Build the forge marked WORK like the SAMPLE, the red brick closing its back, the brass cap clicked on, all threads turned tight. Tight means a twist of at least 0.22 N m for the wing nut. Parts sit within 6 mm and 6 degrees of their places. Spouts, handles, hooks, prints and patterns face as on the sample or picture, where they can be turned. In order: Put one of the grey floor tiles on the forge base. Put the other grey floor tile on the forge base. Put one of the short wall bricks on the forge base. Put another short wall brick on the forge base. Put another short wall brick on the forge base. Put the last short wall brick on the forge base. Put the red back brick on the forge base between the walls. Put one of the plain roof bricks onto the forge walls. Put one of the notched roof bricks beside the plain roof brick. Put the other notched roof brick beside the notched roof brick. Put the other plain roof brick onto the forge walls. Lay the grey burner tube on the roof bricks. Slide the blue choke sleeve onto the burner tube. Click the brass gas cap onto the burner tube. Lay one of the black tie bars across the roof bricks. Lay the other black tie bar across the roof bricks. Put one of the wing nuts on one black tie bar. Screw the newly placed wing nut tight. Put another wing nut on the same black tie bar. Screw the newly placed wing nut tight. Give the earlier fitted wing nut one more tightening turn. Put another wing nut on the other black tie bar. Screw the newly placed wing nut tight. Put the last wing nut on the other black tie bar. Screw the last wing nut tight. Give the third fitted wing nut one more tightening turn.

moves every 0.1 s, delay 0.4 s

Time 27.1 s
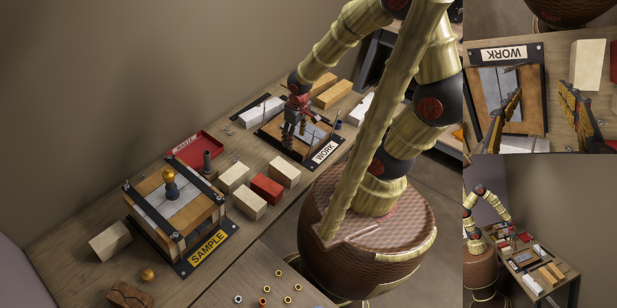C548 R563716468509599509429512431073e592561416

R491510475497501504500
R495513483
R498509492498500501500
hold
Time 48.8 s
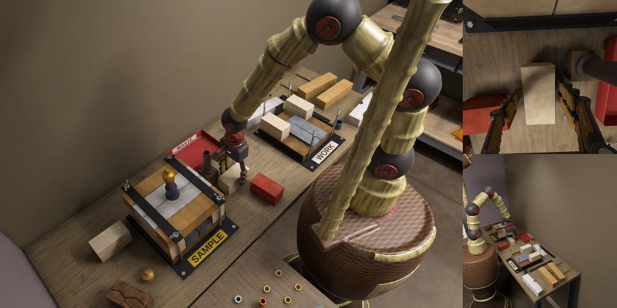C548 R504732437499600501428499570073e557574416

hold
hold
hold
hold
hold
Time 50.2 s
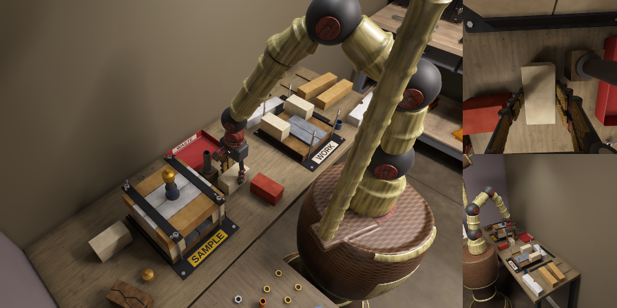C548 R504732437499600501428499570056e557574416

R526447519500488500500
R541455531500481499500
R550465539500477499500
R553470542500475499500
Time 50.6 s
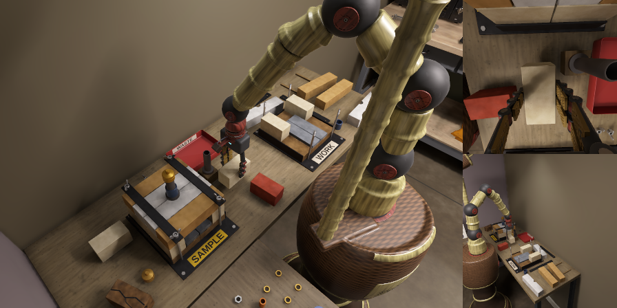C548 R505719438498600501427498568056e564568413

R554475543501474499500
R555477543501473499500
R556478543501473498500
R556479543501473498500
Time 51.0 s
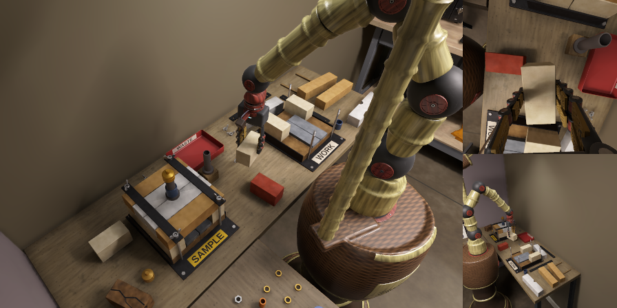C548 R522702451498600500411498546056e583559410

R556481544501473499500
R556483544501473499500
R557485545501473499500
R558488545501473499500
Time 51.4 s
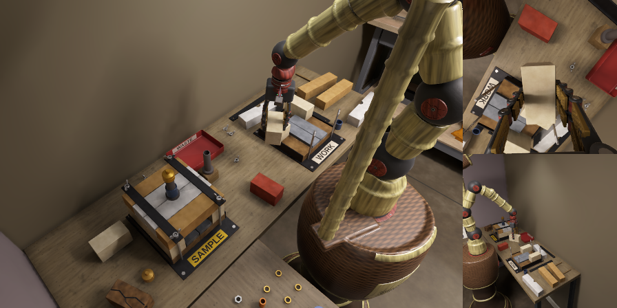C548 R544693469498600500400498509056e596555409

R557493545501473499500
R556498543502473498500
R552506540502475498500
R545513535502479499500
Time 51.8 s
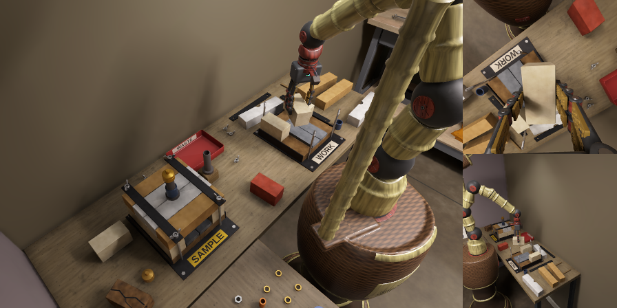C548 R567687487498600500404498471056e601554410

R534522526501484499500
R523528517501489499500
R513528508501494499500
R505523502
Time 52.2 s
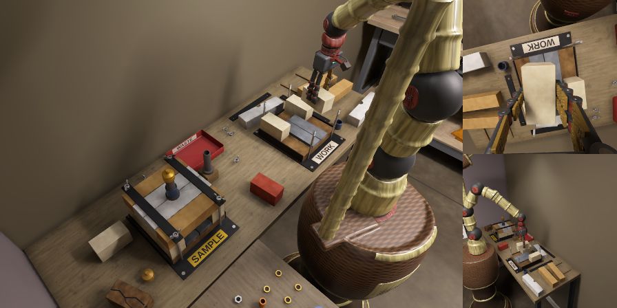C548 R589688504499600500421499439056e604556419

R502513500
hold
hold
R500497499
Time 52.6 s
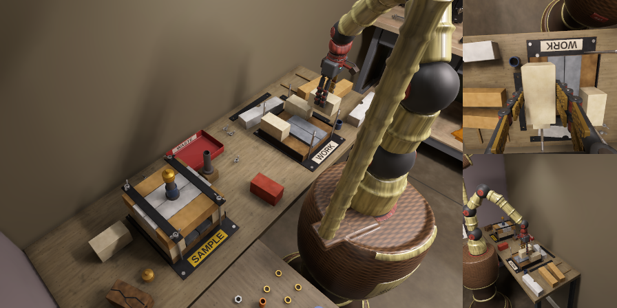C548 R598700511499600501430500429056e605560431

hold
hold
R504501496
R507505494
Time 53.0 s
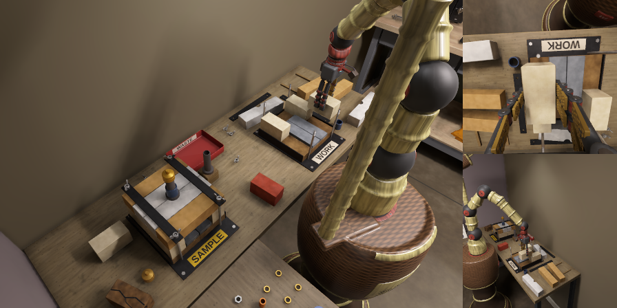C548 R598702511500600501430500429056e605561434

R506506494
R502506497500500499500
R500508498
R500511499
R500507499
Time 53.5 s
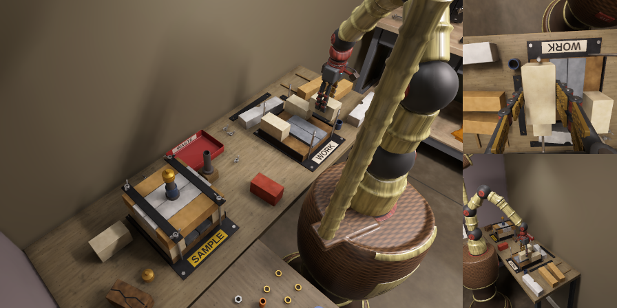C548 R599704509499600501430500429056e605562434

hold
hold
hold
R501498499
